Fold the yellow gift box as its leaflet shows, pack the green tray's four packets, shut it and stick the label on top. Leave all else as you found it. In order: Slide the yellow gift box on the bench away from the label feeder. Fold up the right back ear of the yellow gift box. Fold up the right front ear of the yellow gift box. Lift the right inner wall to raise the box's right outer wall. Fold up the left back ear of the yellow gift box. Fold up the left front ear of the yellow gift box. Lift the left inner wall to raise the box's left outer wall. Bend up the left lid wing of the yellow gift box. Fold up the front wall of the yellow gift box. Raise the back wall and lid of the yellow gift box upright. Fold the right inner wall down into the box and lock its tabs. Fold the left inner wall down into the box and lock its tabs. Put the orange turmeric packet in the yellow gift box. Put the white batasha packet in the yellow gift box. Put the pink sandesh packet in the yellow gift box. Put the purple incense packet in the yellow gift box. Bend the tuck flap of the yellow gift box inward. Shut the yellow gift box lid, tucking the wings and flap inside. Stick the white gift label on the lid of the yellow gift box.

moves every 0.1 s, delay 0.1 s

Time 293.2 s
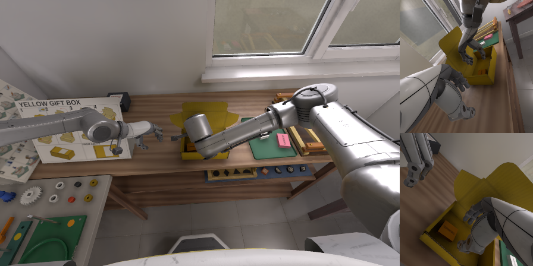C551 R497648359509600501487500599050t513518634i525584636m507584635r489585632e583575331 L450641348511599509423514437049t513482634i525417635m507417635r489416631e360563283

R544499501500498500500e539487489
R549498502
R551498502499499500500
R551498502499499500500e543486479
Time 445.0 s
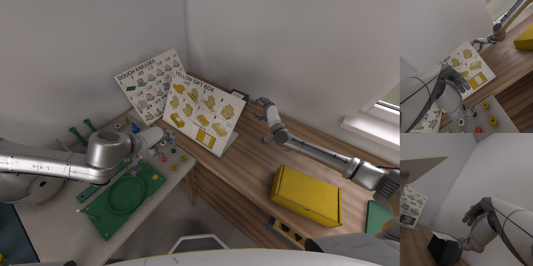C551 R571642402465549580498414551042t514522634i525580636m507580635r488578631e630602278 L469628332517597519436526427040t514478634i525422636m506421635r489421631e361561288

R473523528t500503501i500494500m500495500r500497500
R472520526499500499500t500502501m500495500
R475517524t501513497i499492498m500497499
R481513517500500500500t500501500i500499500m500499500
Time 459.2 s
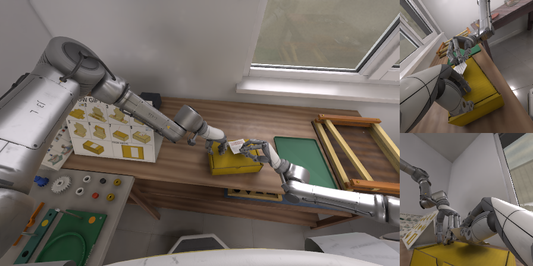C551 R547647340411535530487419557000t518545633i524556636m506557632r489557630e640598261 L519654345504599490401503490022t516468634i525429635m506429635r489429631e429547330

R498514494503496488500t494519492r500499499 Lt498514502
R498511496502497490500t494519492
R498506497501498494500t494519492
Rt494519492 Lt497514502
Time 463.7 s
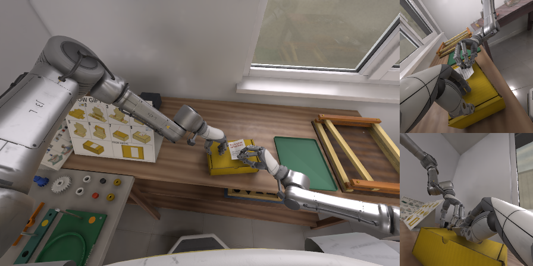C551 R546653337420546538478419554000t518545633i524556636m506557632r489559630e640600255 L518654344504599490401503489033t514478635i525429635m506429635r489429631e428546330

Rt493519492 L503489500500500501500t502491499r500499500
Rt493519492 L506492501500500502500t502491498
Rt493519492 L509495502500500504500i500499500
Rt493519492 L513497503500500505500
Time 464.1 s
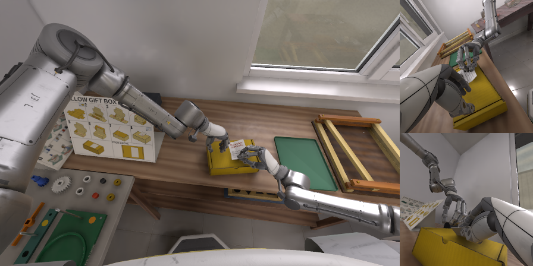C551 R546653336420546538479419554000t518545633i524556636m506557632r489559630e640600254 L520649345502599490401501489026t515472634i525429635m506429635r489428631e434539330

Rt493519492 L518498505500500507500t500501500i500498500m500498500r500499500
Rt493519492 L526499508500500510500t500501500
R499499499t493519492 L528499508501500510500m500499500e568481489
Rt493519492 L517498504e533496494
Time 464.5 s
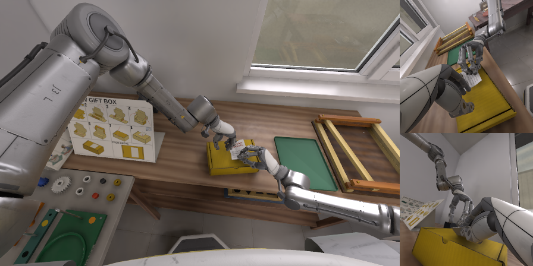C551 R546653336420547538478419554000t518545633i524556636m506557632r489559630e640600254 L528649347492599489401491489027t515471634i525428635m506428635r489427631e453532329

Rt493519492 Le501507501
Rt493519492 L496499499500500500500e490513504
Rt493519492 Le489515504
Rt493519492 Le490513503
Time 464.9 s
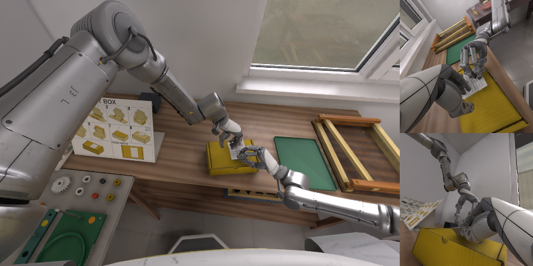C551 R545653337420546538478419554000t518545633i524556636m506557632r489559630e640600255 L532648349487599490402486490028t515471634i525427635m506427635r489427631e458532328

Rt493519492 Le490514503
Rt493519492 Le489515503
Rt493519492 Le489517503
Rt493519492 Le487518503
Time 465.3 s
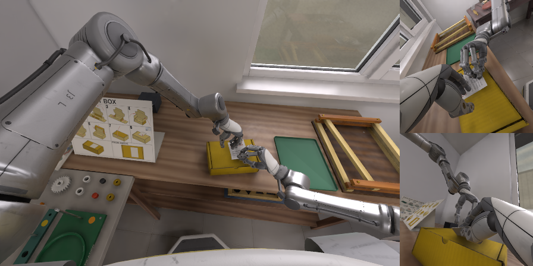C551 R546652336420546538479419554000t518545633i524556636m506557632r489559630e640600254 L532648349487599491402486489028t515471634i525427635m506427635r489427631e453537329

Rt493519492 Le489518502
Rt493519492 Le488520502
Rt493519492e500501502 Le487523501
Rt493519492 L502498501500500501500m500499500r500499500e493520500
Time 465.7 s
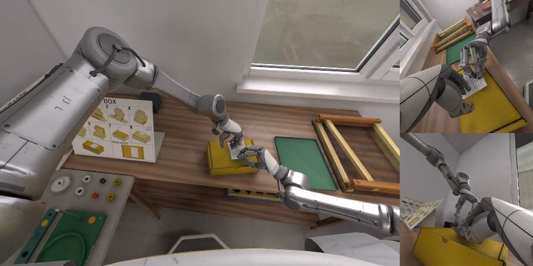C551 R546653336420547537478419555000t518545633i524556636m506557632r489559630e640600254 L532648348487599490402486489028t515471634i525427635m506427635r489427631e448544330

Rt493519492 L509500502500500504500e513512499
Rt493519492 L516500504500500506500
Rt493519492 L516500504500500506500
Rt493519492 L512501503500500504500t500501500i500499500
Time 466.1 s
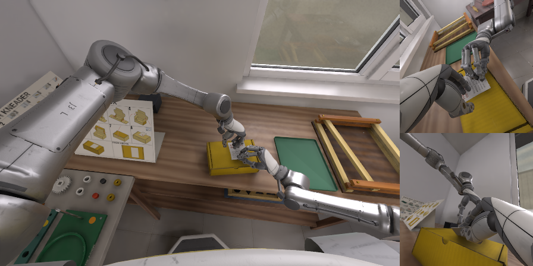C551 R546653336420546538479419554000t518545633i524556636m506557632r489559630e640600255 L536649350482598490402481489028t515471634i525427635m506427635r489426631e452549330

Rt493519492 L507504501501500502500
Rt493519492 L503507500501500502500
Rt493519492 L501509499
Rt495513495i499491497m500496498 L500510499
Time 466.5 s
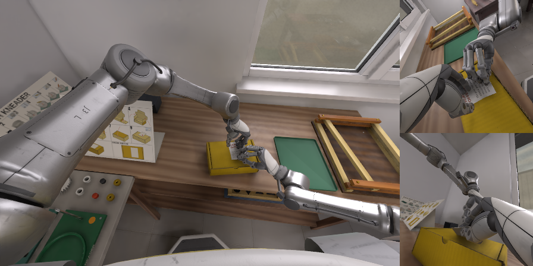C551 R545653336420546538478419554000t518545633i524556636m506557632r489559630e640600255 L539651351477597490404476489029t515472634i525426635m506427635r489426631e459551329

Rt499503499i500498499m500499499 L500511499
Rt500500499i499500500m500501501 L499511499
Rt500501499m500503501r500501500 L497509499m500498501
Rt500501499i500501500m500503501r500502500 Li500494501m500496502r500498501
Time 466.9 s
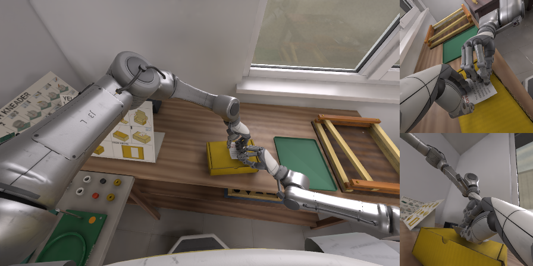C551 R546653337420546538479419554000t517542634i525556636m506556632r489559630e640600255 L540654352477597490403476489026t515472634i525431634m506430634r489428631e460554329

Ri500502499m500503500r500502500 Li501493502m500495503
Rt500499499i500505500m500504500r500504500 Li501492502m500494503r499497501
R499497499t499495500i500509500m500507502r500507501 Li501491502m500493503r499496501
R499496499t499494500i500508500m500507502 Li501490503m500492504
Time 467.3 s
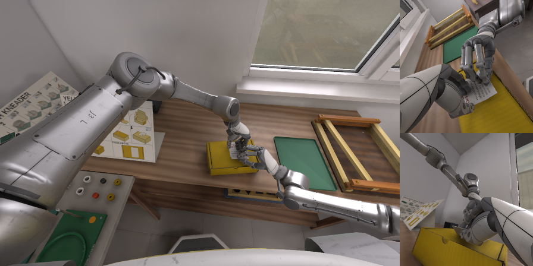C551 R546653337420546538479419554003t517540634i524559635m506560632r489561630e640600256 L540654352478597491403477489026t515472634i525431634m506430633r489428631e460554329

R500495499t499495500m501505502r500503501 Li501490503
R500495498t499497500m501501501 Li501489503m500492504r500496502
Li501488502m500491504
hold
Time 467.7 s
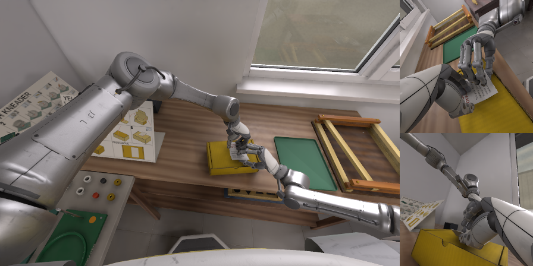C551 R546652337420546538478419554019t515531634i524567635m506567635r489567631e640600255 L540654352478597491403477489026t515472634i525430635m506429634r488426631e460554329

R501498496t500502499 Li501487502m500490504
R502498494t501503499
R502498493t501504499 Li501487502
R503497491t501505499 Li501486502m500489504r500497501
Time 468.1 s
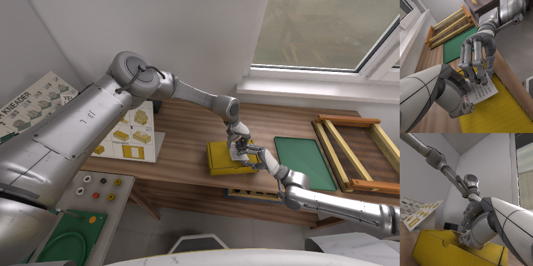C551 R546652336420546538479419554020t515530635i524567635m507566635r489567631e641599255 L541654352478597491403477489027t515472634i525429635m507429634r489426631e460554329

R503496488t501505499
R503496486t501506499 Li500486502m500488505
R502496486
R502496485t501507499 Lm499488505
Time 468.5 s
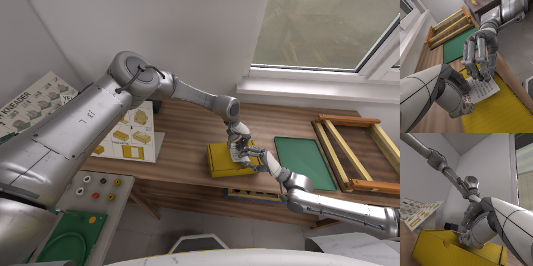C551 R547651333420546538478419554019t515531635i524567635m507566635r489567631e641598252 L541654351478597491403477489029t515472634i526426635m507428635r489425632e459554329

R502496485 Lr500499500
R502497487t501507498 Li499490502m499488504r500500499
R501497490 Li499491502r500502499
Rt501503499
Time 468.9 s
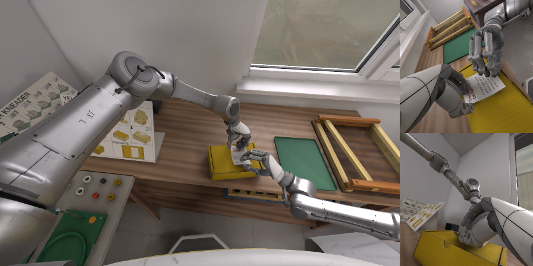C551 R548651328420546538478419554014t516537634i524567635m507566635r489567631e643596249 L541654352479597491403478490031t515472634i525423636m506427635r489424632e459554329

Rt500498501 Li499493501m500488503r500502500
Rt499497501 Li499494501
Li499495501
hold
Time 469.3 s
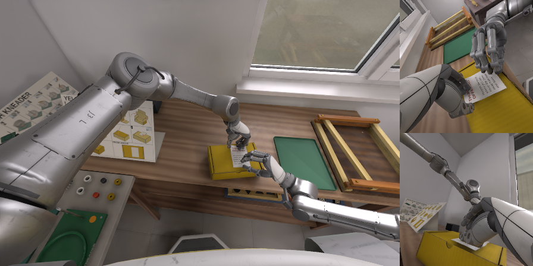C551 R548650328420546538478419554014t516536634i524567635m507566635r489567631e643596250 L541654352479597491403478489031t515472634i525423636m506427636r489426631e459554330

R499500501t500499500 Li499495501
R499500502 Li499496500
hold
Li499497501
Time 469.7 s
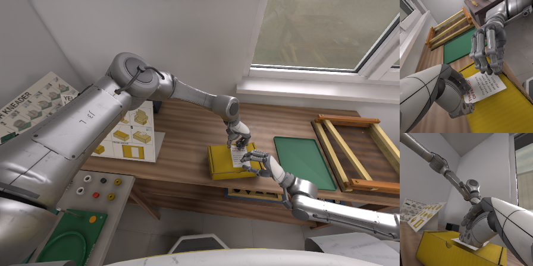C551 R548650328420546538478419554016t516535634i524567635m507566635r489567631e643596250 L541654352479597490403478489031t515472634i525424636m506427635r489426631e459555330

Li499498501m501488504
R500499500t500499500i501501500m500501500r500501500
R511490497t499496500i501504500m500505500r500505500 L495508501i499498501m501487504
R525476494t500499500i500501500m500501500r500501500e517466497 L495504500i499499501
R536470496t499497500i500503500m500503500r500503500 L496498500
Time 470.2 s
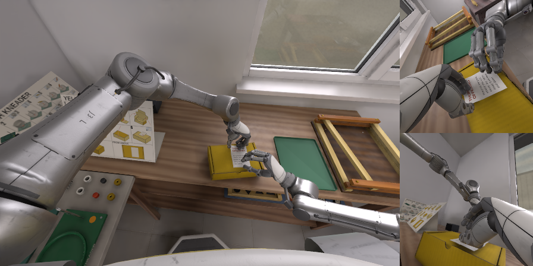C551 R550649328420546538479419554019t516533634i525568635m507568635r489569631e644594249 L541654352479597491403478489031t515472634i525424636m507426635r489426631e459554330

R541472501t500499500i500501500m500501500r500501500 L497492500i500501500
R543474504t499496500i500504500m500504500r500504500 L498489498i500502500m499491503
R544474505t500499500i500501500m500501500r500501500 L499490494i501503499m499500500
R544474505t499496500i500503500m500503500r500503500 L499492492m499509497
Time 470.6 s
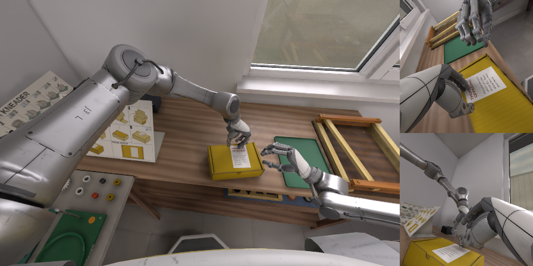C551 R569635327420547537478419555026t515530634i525572635m507572635r489572631e652569247 L539650351477597490404476489037t515472634i524424636m507415639r489426631e459549329

R543475505t499494500i500506500m500506500r500506500 L499495489m500510496
R530482503t499491500i500509500m500509500r500509500 L499498484m500507498
R512492501t499491500i500509500m500509500r500509500 L500500478m500503499
L501500474
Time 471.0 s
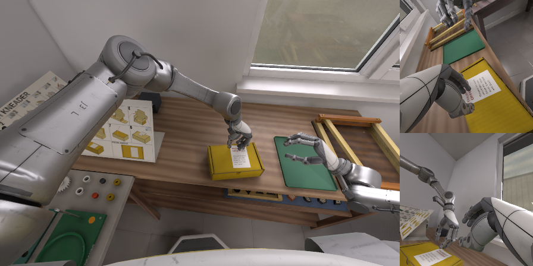C551 R584626329420547537478419555037t514524634i525578635m507578635r489578631e653559247 L540648347477597491404476489031t515472634i525426635m506425635r489426631e459546329

L501500471m500501500
R499500499 L501500475500499500500
L500501480
L500502485
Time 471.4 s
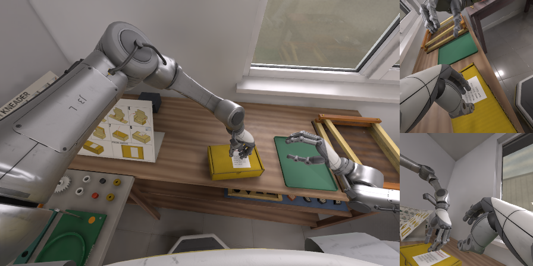C551 R585626329420546537479419554049t513518634i525583635m507583635r489584631e653559247 L540649336477597491404476488030t515472634i525426635m506426635r489426631e462540328

L499504490
L499506493
L500509496
L500511498
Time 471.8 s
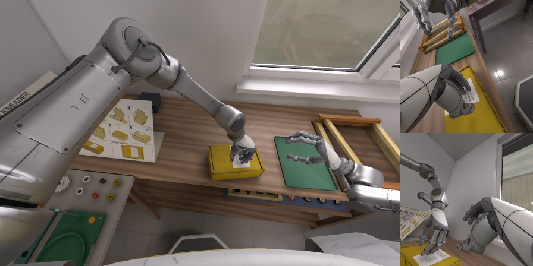C551 R585626329420546538479419554049t513518634i525583635m507583635r489584631e653559247 L540651332477597490404476488030t515472634i525426635m506426635r489426631e464539328

L499512499
L498509498
hold
Li500498501m500496502r500499500
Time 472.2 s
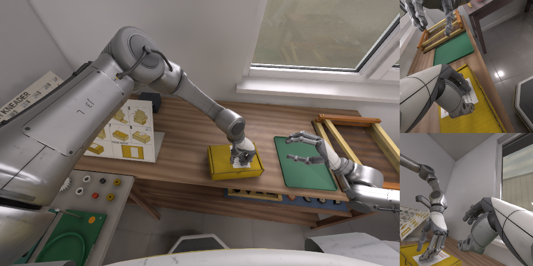C551 R585626329420546538479419554049t513518634i525583635m507583635r489584631e653559247 L541654332478597491404477488027t515472634i525428635m506429634r489427631e464542328

hold
Li500497501m501495502r500498500
L496506499
Li500496501m501494502
R499498498 Li500496502m500493503r500499501
Lr500499501
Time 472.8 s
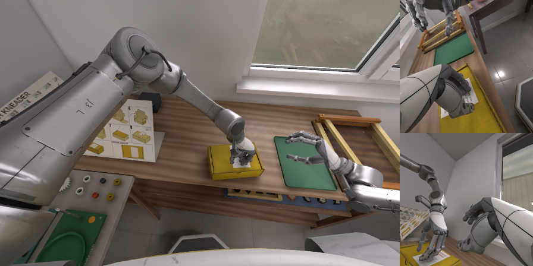C551 R585626330420546538479419554049t513518634i525583635m507583635r489584631e653560248 L541654332478597491403477488028t515472634i525428635m507429634r489426631e464542328

Li500495502m500492503
hold
Li500495501m501492503
L497506499
L497503499i500494501m501491503
L497499499
